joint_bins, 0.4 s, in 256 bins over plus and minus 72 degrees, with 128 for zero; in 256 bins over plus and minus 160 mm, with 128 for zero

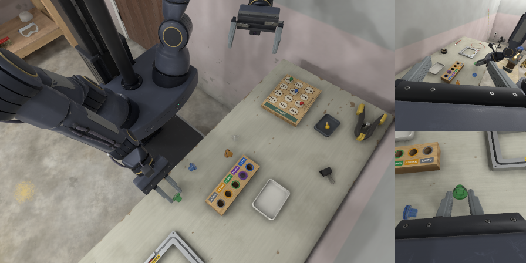R joints -2 31 -8 143 7 -42 159, 429 -201 31, 73 5 -68, 4 -100 -2, 29. L joints 34 -4 1 121 66 80 54, 378 206 305, 47 -87 -16, -88 -48 0, 110. Torso joints 456. Camera 626 -242 722, -37 32 -87, 73 68 -6

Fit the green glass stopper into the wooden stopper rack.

119 113 122 110 128 185 114 0 128 128 128 128 128 128 128 255 128
